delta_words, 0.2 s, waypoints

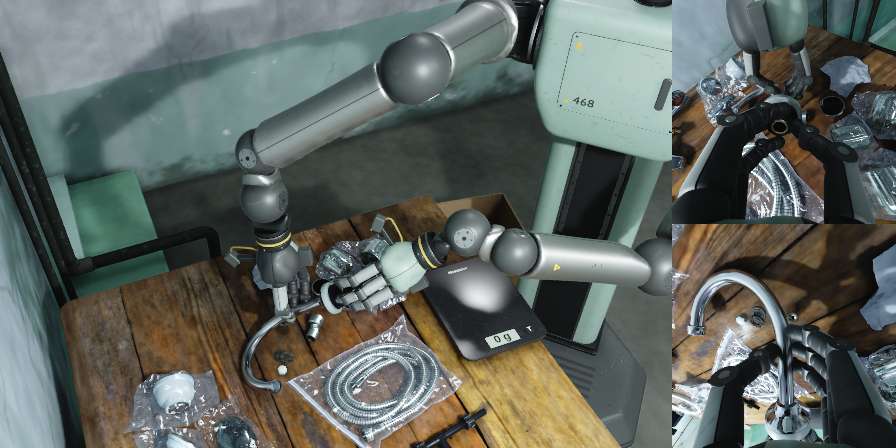R -87 1042 846, 15 97 -19, 13 17 98, 11, tips 0 -15 144, 23 10 145, 0 14 146, -23 11 146. L 12 990 846, -82 57 -3, 23 38 90, 21, tips 0 15 145, 23 -2 142, 0 -24 147, -23 -5 143. Camera 1111, -1 70 71, 100 1 0

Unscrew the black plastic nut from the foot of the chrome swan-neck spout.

R right 0 tipright 1 close 11t500518492i500496499m500478489r500486492 L right 2 up 2 near 1 tipaway 1 close 13t500501500i500499501m500501500r500501500
